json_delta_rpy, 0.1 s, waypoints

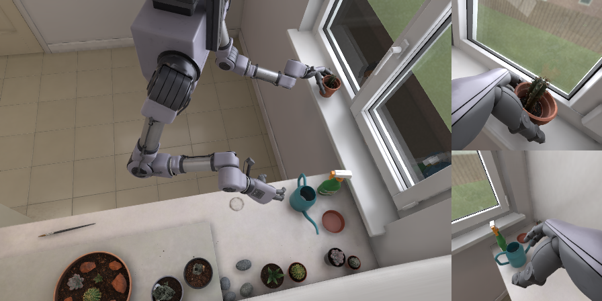R 420 -252 1087, 33 62 -71, 88 -47 0, 70, tips 15 4 125, 24 89 126, 5 89 126, -11 40 66, -27 38 59. L 610 373 1016, 79 -28 -55, -34 -94 -1, 95, tips 16 8 124, 26 -102 125, 5 -101 125, -15 -99 122, -39 -98 105. Base. Camera 269 -701 2114, -5 46 -88, 97 24 7

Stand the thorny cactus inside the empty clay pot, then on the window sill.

{"right": {"position": {"x": -0.4, "y": -0.1, "z": 0.2}, "rotation": {"roll": -0.1, "pitch": 0.0, "yaw": 0.6}, "thumb": {"thumb_x": 0.1, "thumb_y": -0.1, "thumb_z": 0.0}, "index": {"index_x": 0.0, "index_y": 0.2, "index_z": 0.0}, "middle": {"middle_x": 0.0, "middle_y": 0.2, "middle_z": 0.0}, "ring": {"ring_x": 0.0, "ring_y": 0.0, "ring_z": 0.1}, "little": {"little_x": -0.3, "little_y": -0.1, "little_z": -0.4}}, "left": {"position": {"x": -3.8, "y": 1.0, "z": 2.0}, "rotation": {"roll": -0.2, "pitch": 0.3, "yaw": -0.5}, "grip": 0.99, "thumb": {"thumb_x": -0.2, "thumb_y": 2.5, "thumb_z": -0.5}, "index": {"index_x": 0.2, "index_y": -1.5, "index_z": 0.0}, "middle": {"middle_x": 0.0, "middle_y": -4.0, "middle_z": 0.0}, "ring": {"ring_x": -0.2, "ring_y": -5.6, "ring_z": 0.0}, "little": {"little_x": -0.7, "little_y": -2.9, "little_z": -1.9}}, "base": {"forward": 0.4, "left": 0.3, "turn_left": 0.0}}
